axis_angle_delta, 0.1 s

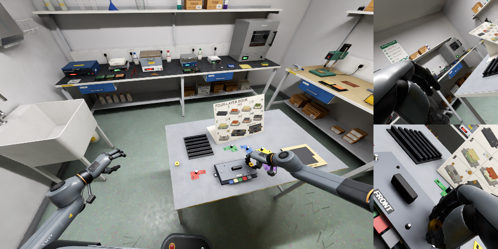R 512 -366 54, -1 0 -100, 84 54 -1, 18, tips 16 30 123, 25 64 124, 6 65 124, -13 41 59. L 438 361 172, 58 -27 -77, -69 32 -64, 46, tips 17 -15 123, 26 -78 125, 6 -78 125, -13 -40 67. Base. Head 3 45. Camera 131 4 753, 71 3 -70, 5 -100 0

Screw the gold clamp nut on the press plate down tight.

right position: 0.1 0.1 0.0; rotation: 0.00 0.00 -1.00 14.0; gripper: 0.3; thumb: 0.4 3.2 -1.3; index: -0.1 -1.7 -0.6; middle: 0.0 -1.7 -0.7; ring: 0.0 0.1 -0.1
left position: 0.0 0.0 0.0; gripper: 4.6; thumb: 0.0 0.0 0.0; index: 0.0 0.0 0.0; middle: 0.0 0.0 0.0; ring: 0.0 -0.1 0.0
base: 0.0 0.0 0.0
head: -0.1 0.0
